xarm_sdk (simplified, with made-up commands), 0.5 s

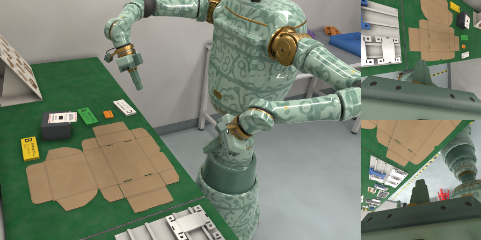R 487 -27 316, -23 42 -88, -65 -74 -19, 0. L 411 343 268, 39 -48 -79, -27 -88 40, 0. Base. Camera 895 988 880, -43 -73 -54, -88 46 7
right.set_servo_cartesian([486.5, -27.1, 315.9, -168.0, 26.1, -36.0])
right.set_gripper_position(0)
left.set_servo_cartesian([410.7, 342.9, 268.4, 153.1, -28.1, -3.4])
left.set_gripper_position(0)
base.move(0.0, 0.0, 0.0)

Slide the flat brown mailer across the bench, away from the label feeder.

right.set_servo_cartesian([502.2, -45.7, 286.6, -179.4, 48.0, -73.1])
right.set_gripper_position(3)
left.set_servo_cartesian([505.5, 301.9, 173.1, 151.2, -38.1, 2.2])
base.move(0.0, 0.2, 0.0)
